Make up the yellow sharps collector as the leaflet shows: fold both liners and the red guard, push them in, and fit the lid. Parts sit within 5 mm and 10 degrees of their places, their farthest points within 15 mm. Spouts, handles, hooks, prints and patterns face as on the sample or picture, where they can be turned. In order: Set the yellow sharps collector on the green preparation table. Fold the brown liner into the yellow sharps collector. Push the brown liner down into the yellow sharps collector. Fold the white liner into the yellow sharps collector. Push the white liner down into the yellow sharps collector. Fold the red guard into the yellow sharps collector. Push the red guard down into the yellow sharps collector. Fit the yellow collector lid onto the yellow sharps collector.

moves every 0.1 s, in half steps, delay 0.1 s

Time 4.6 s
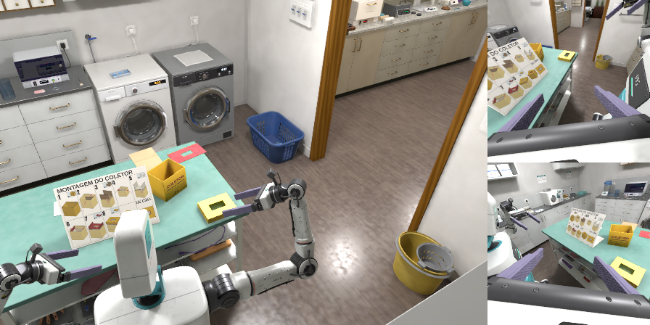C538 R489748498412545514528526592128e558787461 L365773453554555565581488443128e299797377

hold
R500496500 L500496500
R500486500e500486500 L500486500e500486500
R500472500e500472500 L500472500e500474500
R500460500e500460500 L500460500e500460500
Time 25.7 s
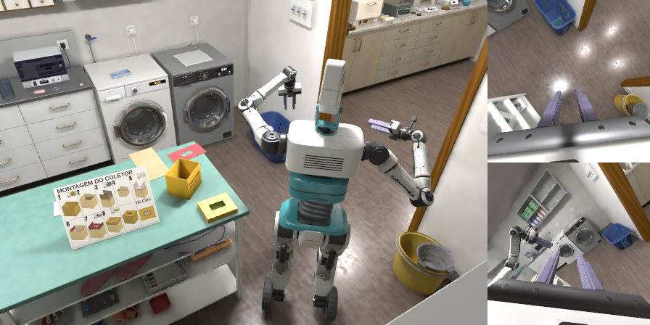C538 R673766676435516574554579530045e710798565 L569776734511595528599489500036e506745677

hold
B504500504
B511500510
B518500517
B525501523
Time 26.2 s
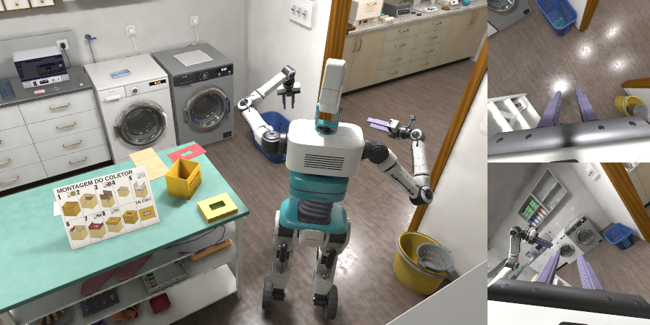C538 R671766683433516572553578532045e711798573 L566776737510595528599489503036e504745679

L498502500 B531501528
R498500502 B537501534
B543501539
B548502544
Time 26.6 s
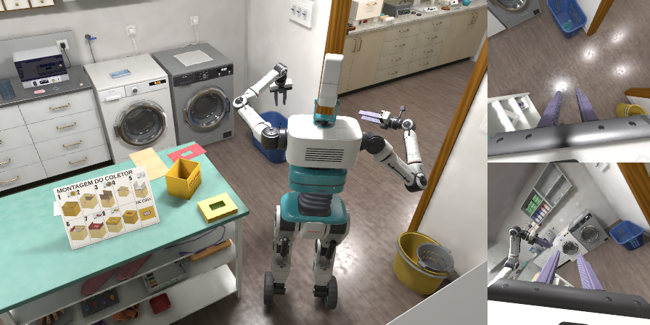C538 R662766706426516565550579537045e713798601 L552776749507595529599489513036e496745686

L498502502 B553502548
B557503553
R498500502 B561503556
L498500500 B564504559
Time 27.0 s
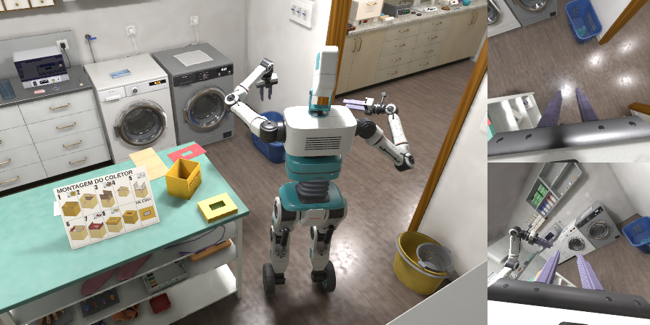C538 R643766741417516553543579544045e711798645 L528776766502595530595489529036e483745694

B567504562
B569504564
B570504565
B571505566
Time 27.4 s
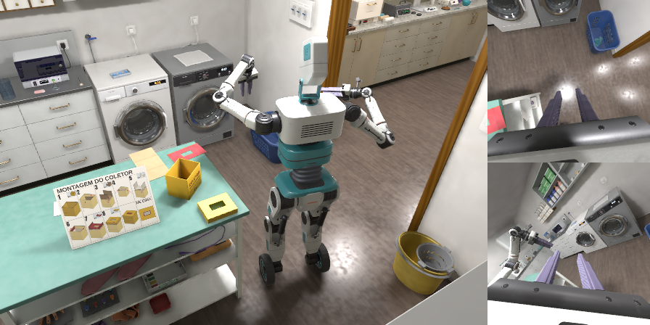C538 R614766778408516535534579552045e699798697 L496776780496595530588489546036e466745701

B571505566
R498500498 B571504565
B570504564
B568504563
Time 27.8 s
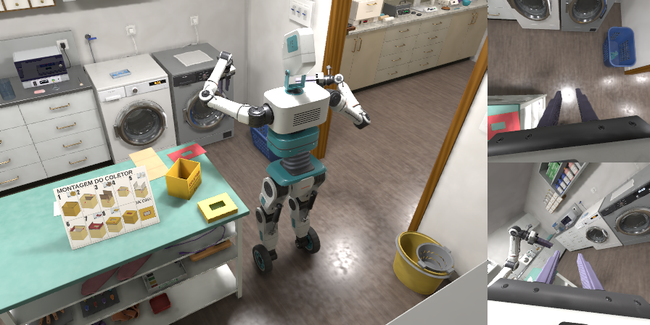C538 R580766806403517518524579557045e682798736 L464776788491595529578489561036e451745704

B565504561
B563503558
B559503555
B555503551
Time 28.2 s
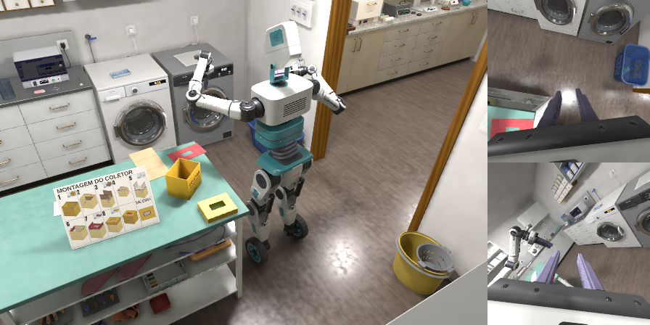C538 R537766831401517498512579561045e646798788 L427776790486595526564489576036e429745705

B550502546
B545501542
B540501537
B534501531
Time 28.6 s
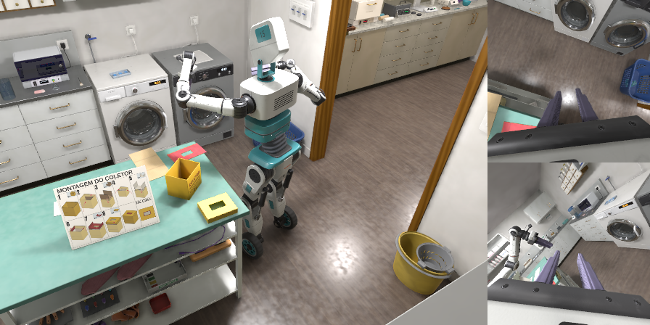C538 R507766842402517485504579562045e621798814 L403776786482595524554489584036e416745703

R502498500 L500500500 B528501525
R504498499 B521501520
B515500514
R504500499 L502498502 B508500508
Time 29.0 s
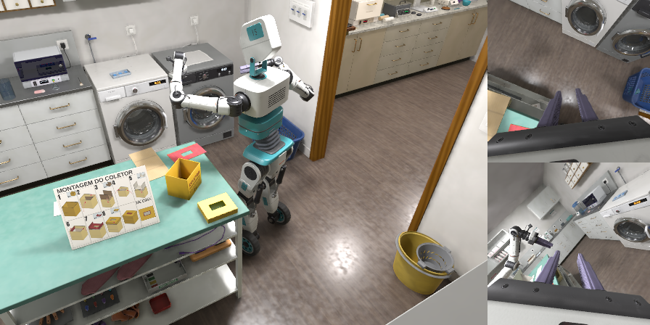C538 R493766846404517480500579562045e609798823 L392776784481595523548489587036e411745701

B503500504
B500500506
B499500514
B500500524
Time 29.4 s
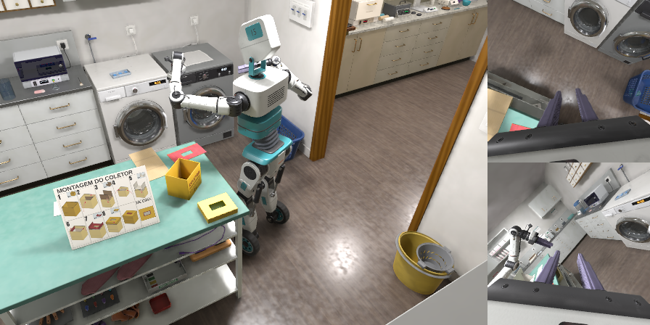C538 R489766846404516477499579562045e604798827 L390776781480595522546489588036e411745699

R498500498 L500500498 B500500532
L500502498 B500500539
L500500498 B500500546
L500500498 B501500553
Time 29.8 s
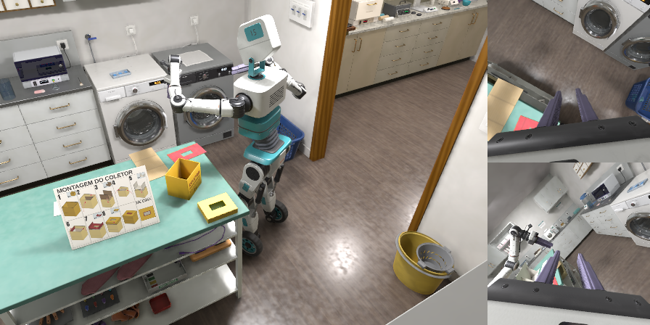C538 R476766839407516466491579561045e593798834 L385776764478595520535489593036e415745684

R498500500 L500500498 B501500560
B500500565
R500500498 L500500498 B500500570
B500500573
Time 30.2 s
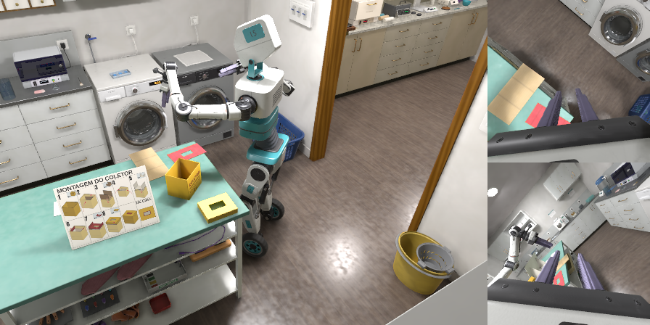C538 R455766826416516448479579558045e571798844 L381776734474595515516489598036e426745662

B500500576
B500500579
B500500581
B500500581
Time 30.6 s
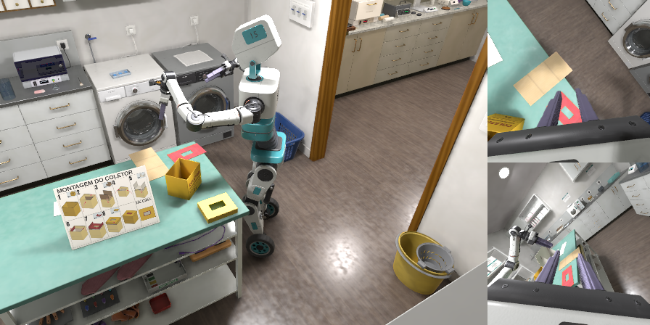C538 R437766807429517432468579553045e550798849 L384776702472595510496489599036e440745644

B500500581
R500500500 B500500580
B499500578
B499500575
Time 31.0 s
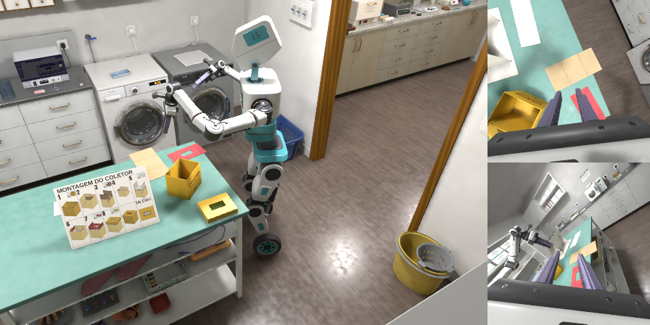C538 R421766781448517416456579543045e520798850 L396776666470595502471489595036e464745623

B500500571
B501500567
B500500562
B500500556
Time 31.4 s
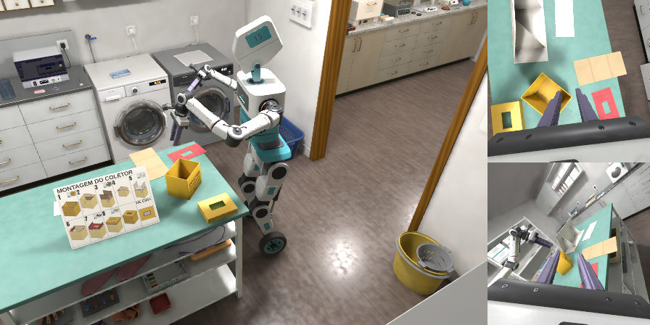C538 R412766753469517406447579532045e489798842 L415776635470595495450489586036e495745609

R500498502 B500500550
B500500543
R500500502 B500500535
L498500502 B500500527
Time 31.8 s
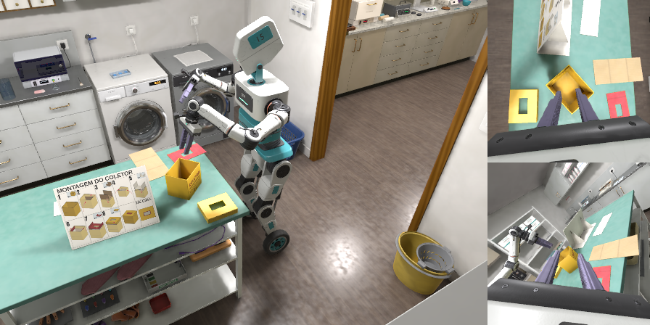C538 R410766738481517403443579525045e477798836 L427776621471595492440489579036e509745605

R500500502 B500500519
B500500511
R498500502
hold
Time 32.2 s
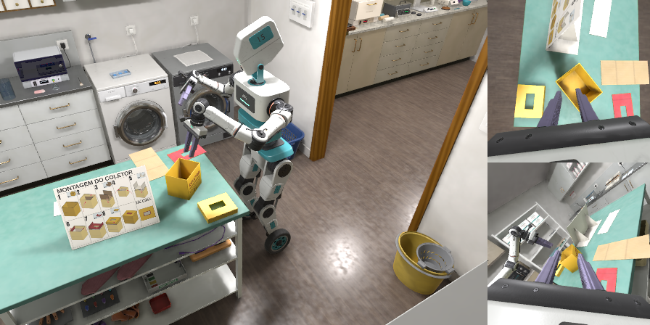C538 R410766732485517402442578522045e470798832 L433776616472595490436489576036e517745604

hold
hold
L500500500
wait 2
R483520495497504494500 L503498504500498502500
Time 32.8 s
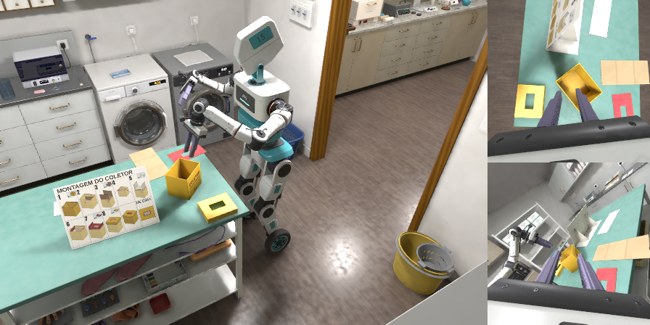C538 R410766732485516402442579522045e471798832 L433776616472595490436489576036e517745604

R464544490492508487500 L505496507501496504500
R447562487488512480500 L506496509501494504500
R434574483488514478500 L506494511501494506500
R428580484488514478500 L508496511501494506500
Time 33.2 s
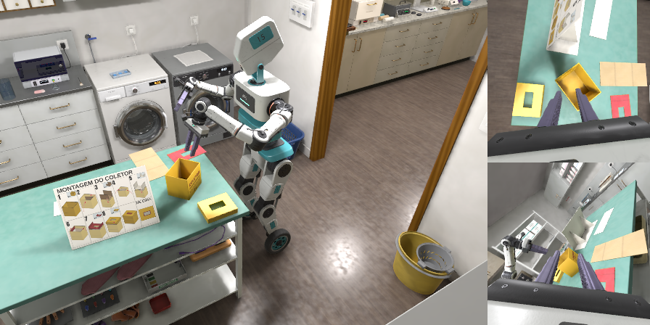C538 R401776730481512403453586520045e472802830 L434775618469595489433487573036e518746604

R429582488488514478500 L508500511503494506500
R429582490488514480500 L508502511503494506500
R429580490489514482500 L508502511503494506500
R429580490491512481500 L508504509503494504500
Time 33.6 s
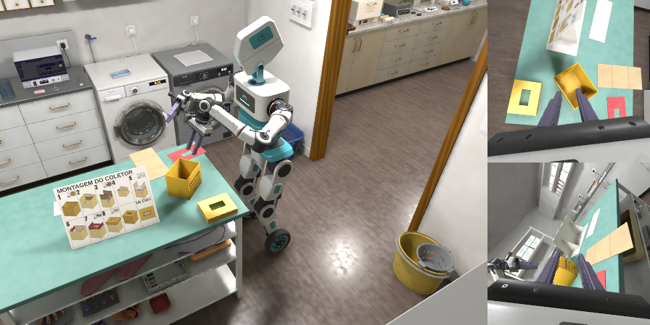C538 R383796727472505404470594514045e470810819 L436775620465593489430482570036e521747602

R430582492491512481500 L508508509503494504500
R430582494491512483500 L506508509501494504500
R430584494491512483500 L506508509501496504500
R432584494493510483500 L505510507503496504500
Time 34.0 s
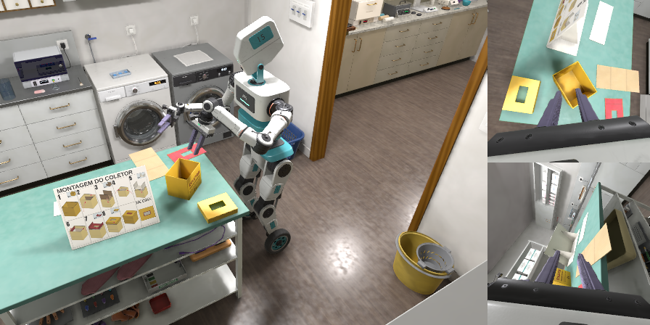C538 R368815725465501406484598508045e464815807 L437777622463592489428479566036e523749601

R432586494493510485500 L507512507503496504500
R432586494493512485500 L507512507501496504500
R436586493493510485500 L505512507501496504500
R444574496496508487500 L505510507503496504500
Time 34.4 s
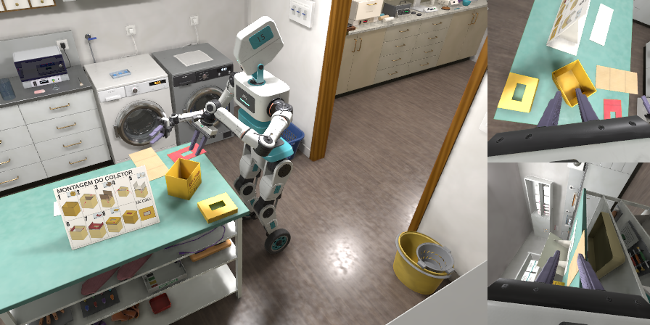C538 R353833724459499409495600502045e453815793 L439780624460591488427476564036e526751600

R459558497496508489500 L503508506
R478534500
L500502500500500500500
hold
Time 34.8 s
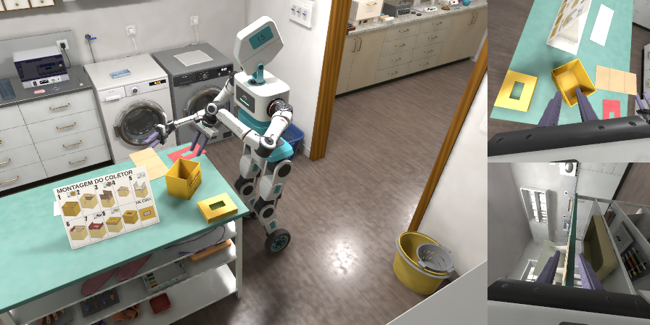C538 R347840723456499410500600499045e446812787 L439781625459591489426475563036e526752600

hold
hold
R506502489
R516502475
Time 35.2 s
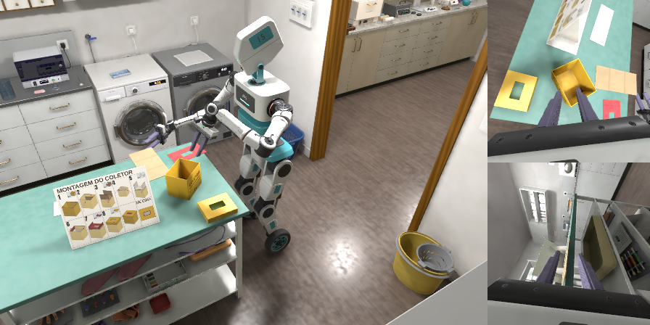C538 R348841722456500410500600500045e447812787 L439781624459591489426475563036e526752600

R524500463
R527500461e534524488
R524502463
R517502472
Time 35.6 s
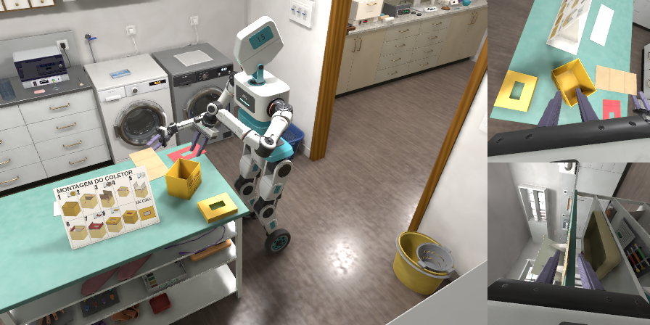C538 R353841714455500411500600500045e454817785 L439781624459591489426475563036e526752600

R509500484500500500500
R505500495
hold
R500500500500500500460
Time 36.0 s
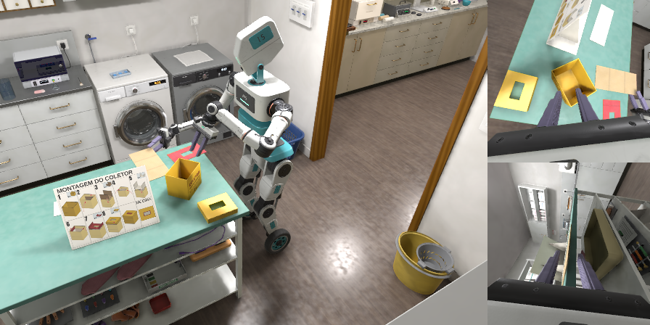C538 R354841712455500411500600500045e455818785 L439781624459591489426475563036e526752600

R498500500500500500460
R500500500500500500460
R500500500500500500464
hold
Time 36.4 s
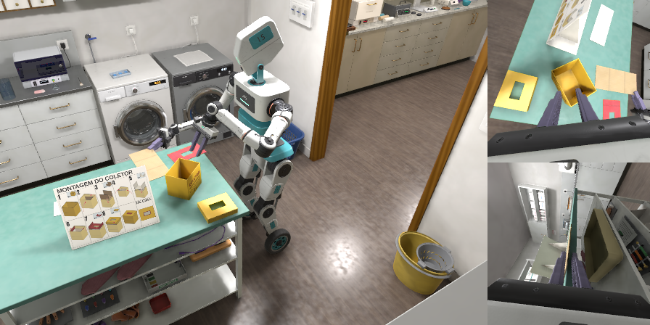C538 R354840712455500411500600500003e455818785 L439781624459591489426475563036e526752600

L500500500
hold
hold
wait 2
R500488500
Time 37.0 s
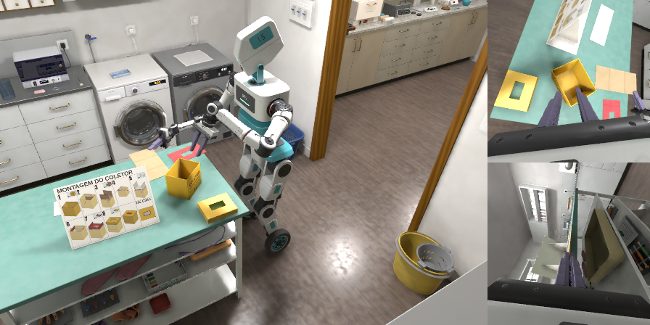C538 R354840712455500411500600499002e455818785 L439781625459591489426475563036e526752600

R500468500 L502500500502500502500
R504442501498494500500 L513500502508502511500
R509430503496490499500 L525500502515504518500
R513430496494488499500 L531500501522506522500
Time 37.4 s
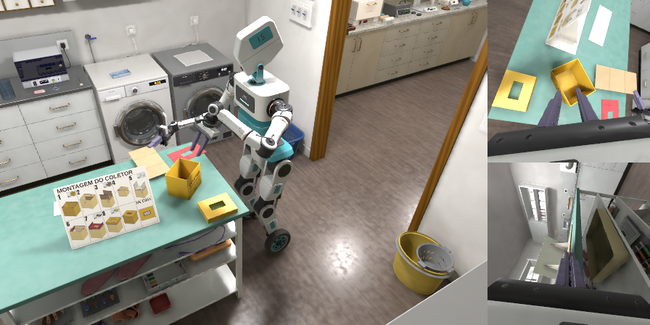C538 R355832712457500409500600499002e455817790 L441781625455589493428468562036e534755597

R520434488492486499500 L529498501525508524510
R527436481492486499500 L525498502523506526500
R532440474494486499500 L523498502523506526500
R538442465494486499500 L519496503523508524500
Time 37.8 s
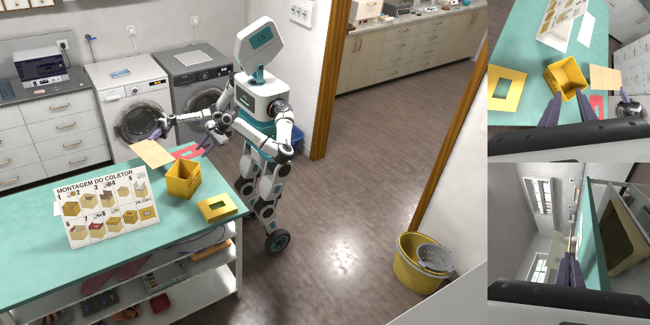C538 R359819710466496406501600495002e454816793 L446780625441580508438448558040e550759595

R541442458492486499500e503502493 L513496504525508524500
R544446453492488499500e504504487 L507496505525508526500
R546448449492488499500e502504489 L505496505523508526500
R545452447494486499500e498502488 L501494506523506526500
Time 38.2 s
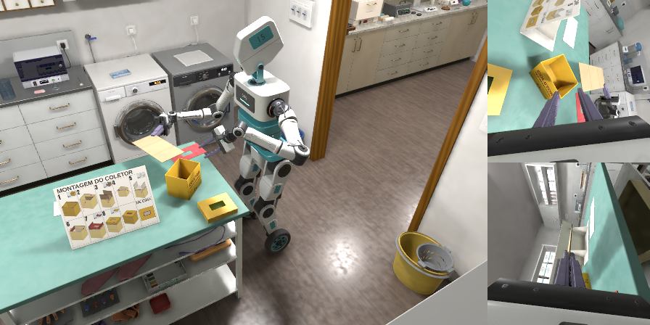C538 R368807701475491404503600490002e455816793 L450780626428564526453427550046e568761597

R545454447494486499500 L497492507523506526500
R545458447494486499500 L491494506523506526500
R545464447494486499500 L487494504523506526500
R539470448492486499500 L483494505523508524500
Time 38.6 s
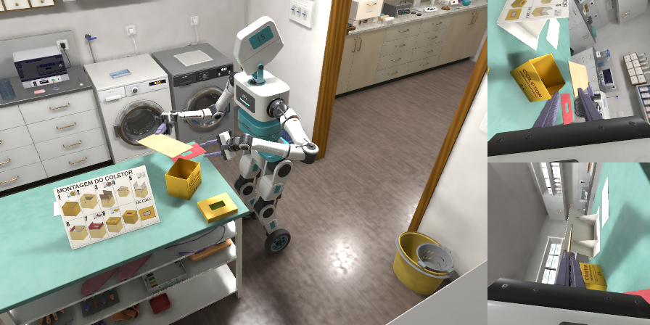C538 R379796688486487402505599486002e453816789 L449778627418540540474410536046e579762600

R534474453492486499500 L481492506523508524500
R526482463496488499500 L481494506520506521500
R519486472496492501500 L485496505515504518500
R512494486 L491496504508502511500
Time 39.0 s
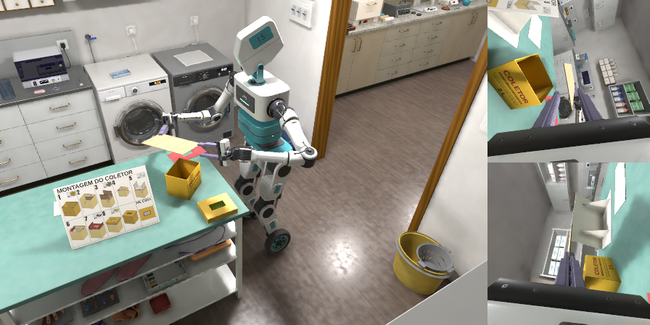C538 R386790678495482402507598482002e452816783 L445777628415519549490403521046e577770601

hold
hold
hold
R498500500
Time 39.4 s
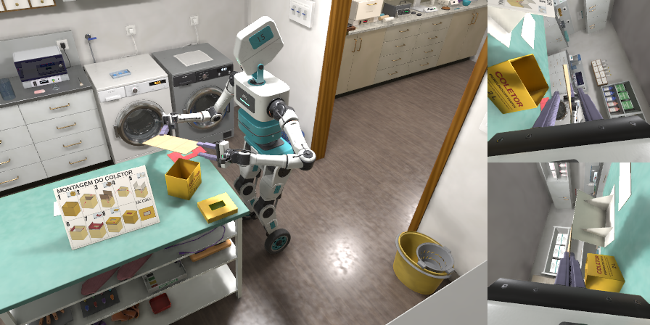C538 R387790677496481402507598481002e452816783 L444776628415515550494402519046e576771601

hold
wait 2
L485506507
L470512514502500500500
L457512520
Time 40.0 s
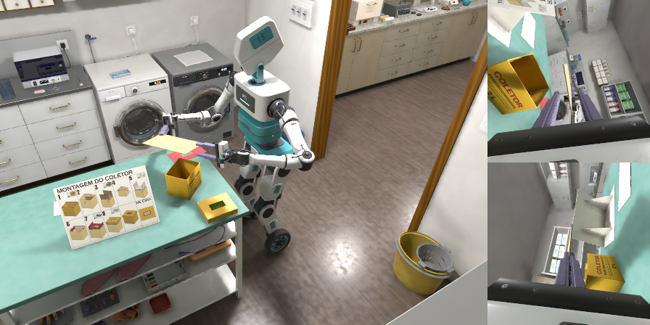C538 R386790677496481402507598481002e452816783 L441778630415515550494402519046e573774601

L454510525
L460508524500500502500
L469506518
L483502509500500500500
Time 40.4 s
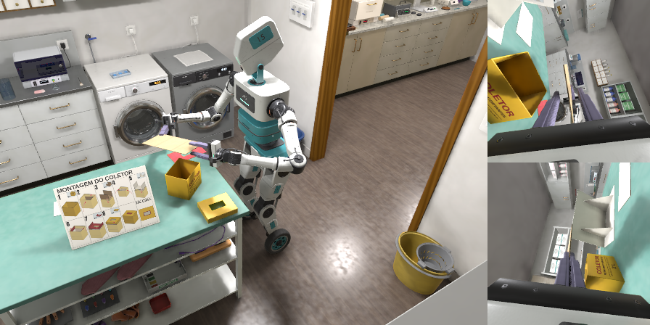C538 R386790677496481402507598481002e452816783 L432780635415514551494402518046e564778601

L494500503
hold
L500500500500500500460
L500500500500500500460
L500500500500500500460
hold
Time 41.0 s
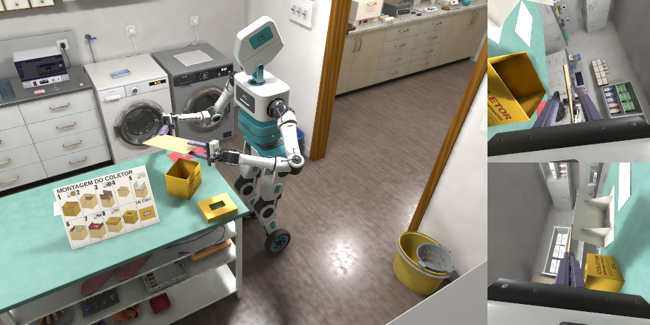C538 R386790677496481402507598481002e452816783 L431780635415515551494402518046e563778600

hold
L500500500500500500475
hold
hold
